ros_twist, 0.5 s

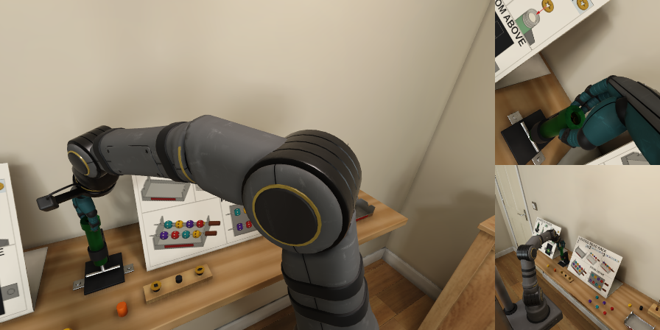R 476 269 164, -1 1 -100, 95 31 -1, 28, tips 12 19 104, 18 60 105, 3 60 105. Base. Camera -19 202 516, 77 -46 -44, -48 -87 7

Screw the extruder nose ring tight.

twist: {linear: {x: 0.002, y: -0.003, z: 0.001}, angular: {x: 0.01, y: 0.00, z: -2.00}}
gripper: {position: 0.014}
thumb: {thumb_x: 0.000, thumb_y: -0.003, thumb_z: 0.002}
index: {index_x: 0.001, index_y: -0.003, index_z: 0.000}
middle: {middle_x: 0.000, middle_y: -0.003, middle_z: -0.001}
cmd_vel: {linear: {x: 0.000, y: 0.000}, angular: {z: 0.000}}
